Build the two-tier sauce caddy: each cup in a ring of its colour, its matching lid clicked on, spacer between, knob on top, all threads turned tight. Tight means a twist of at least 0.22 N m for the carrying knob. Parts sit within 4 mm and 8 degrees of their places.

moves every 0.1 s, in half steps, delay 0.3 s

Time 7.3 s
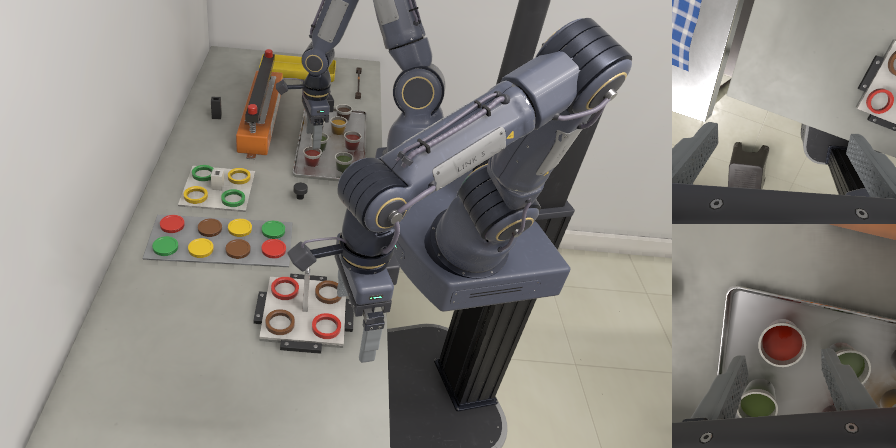C540 R505722590500600500476500597062e527588585 L522667389500600500476500597110e585580424

R502518500
hold
hold
hold
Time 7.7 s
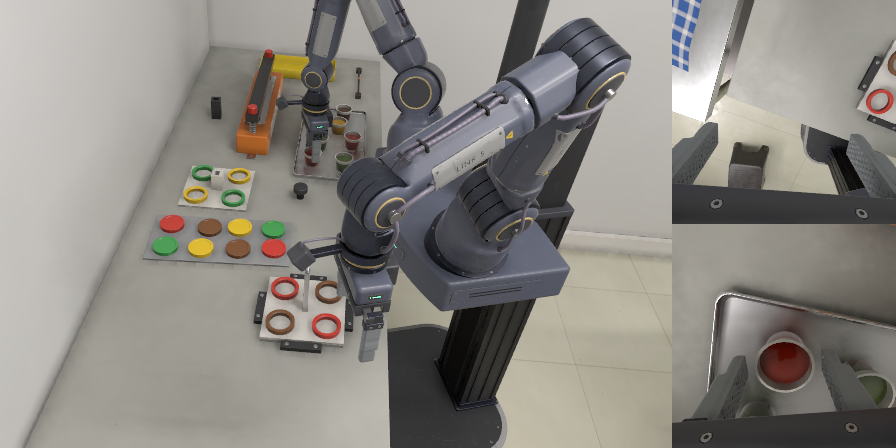C540 R505732590500600499476501597062e516596588 L521667389500600500476500597110e585580424

R502500500500500500482
hold
hold
hold
R500494500
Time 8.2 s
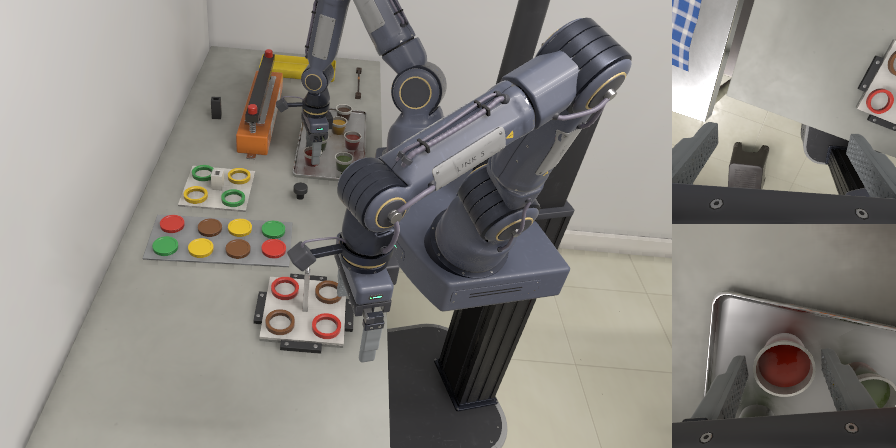C540 R505733590500600499476501597062e516597588 L521667389500600500476500597110e585580424

R500476498
R501456492
R500442465500502500500
R495440434500504500500
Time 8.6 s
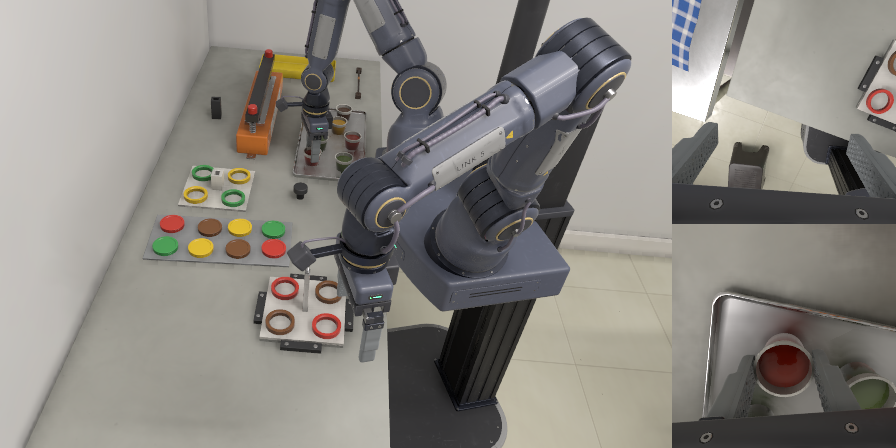C540 R505732590500600499476501597046e516597588 L521667389500600500476500597110e585580424

R494464408500506500500
R493486393500508500500
R491500389500508500500
R491500389500506500500
